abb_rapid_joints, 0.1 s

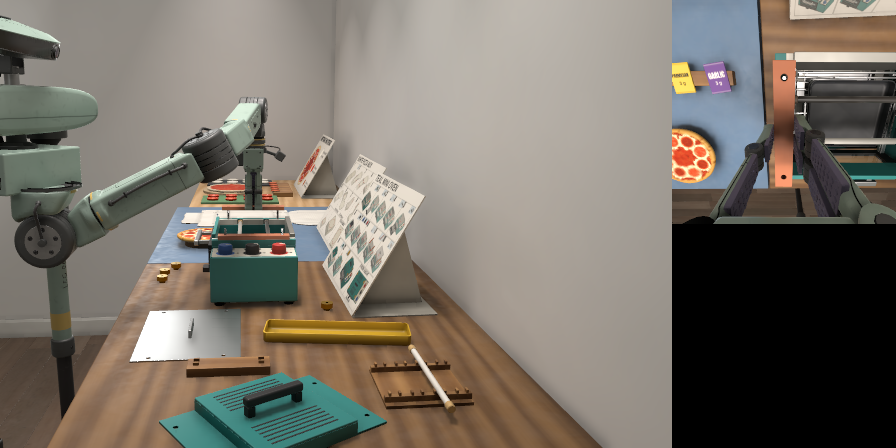R joints -30 116 -85 74 -66 102 80, 410 534 179, 0 0 -100, 47 -88 0, 23. Torso joints 617. Base. Camera 1209 -1003 473, -34 92 -20, 94 35 2
MoveAbsJ [-30.2,116.2,-84.5,73.8,-65.8,101.9,80.0], vmax, fine, tool0;
g_MoveTo 23.2;
Set_torso [616.7];
Set_base [0.0,0.0,0.0];

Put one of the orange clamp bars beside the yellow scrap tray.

MoveAbsJ [-29.7,117.5,-83.5,72.6,-65.0,103.6,79.0], vmax, fine, tool0;
g_MoveTo 13.6;
Set_base [0.1,0.0,0.0];
